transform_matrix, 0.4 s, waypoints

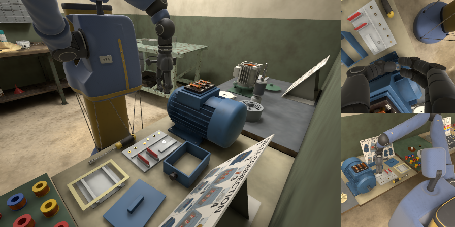R 580 42 221, -1 0 -100, -91 41 1, 5, tips 0 -16 159, 15 9 159, -15 15 160. Camera 1154 -418 534, -65 57 -51, 65 76 2
matrix: -0.405 -0.914 -0.009 0.580 -0.914 0.406 0.000 0.042 0.004 0.008 -1.000 0.221; gripper: 0.005; thumb: 0.000 -0.016 0.159; index: 0.015 0.009 0.159; middle: -0.015 0.015 0.160

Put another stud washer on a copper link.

matrix: -0.154 -0.988 -0.005 0.662 -0.988 0.154 -0.002 0.106 0.003 0.005 -1.000 0.282; gripper: 0.000; thumb: 0.000 -0.013 0.158; middle: -0.015 0.011 0.158
